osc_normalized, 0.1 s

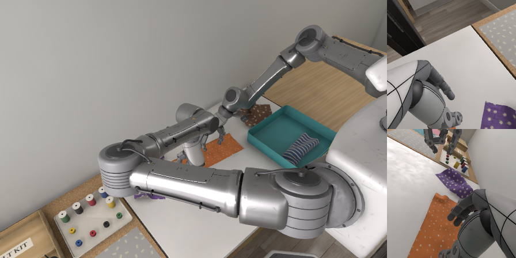R 609 9 871, -4 6 -100, 28 96 5, 55, tips 13 15 134, 25 88 135, 6 85 136, -11 87 131. L 538 217 936, 40 25 -88, 91 0 42, 14, tips 15 -29 134, 16 -72 135, 7 -47 80, -11 -44 71. Base. Camera -22 549 1783, 58 -41 -70, -62 -79 -5

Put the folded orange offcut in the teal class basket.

[0.015, 0.011, -0.029, -0.002, 0.013, 0.036, -0.06, 0.000, 0.008, 0.006, 0.000, 0.000, 0.000, 0.000, 0.000, 0.000, 0.000, 0.000, 0.000, 0.000, 0.000, 0.000, 0.000, 0.000, 0.000, 0.73, 0.000, 0.000, 0.000, 0.000, 0.000, 0.000, 0.000, 0.000, 0.000, 0.000, 0.000, 0.000, 0.000, 0.000, 0.000]
